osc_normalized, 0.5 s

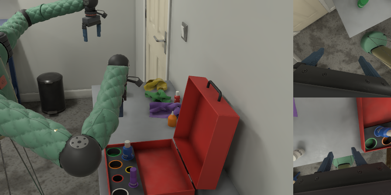R 632 -129 147, -1 0 -100, 0 -100 0, 57. L 539 542 283, 0 0 -100, -64 -77 0, 110. Base. Camera 532 -1376 831, 15 88 -45, 99 -17 1

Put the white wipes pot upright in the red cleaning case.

[-0.025, 0.692, -0.015, -0.007, -0.010, 0.001, -0.16, 0.000, 0.000, 0.000, 0.000, 0.000, 0.000, -1.00, 0.000, 0.000, 0.000]
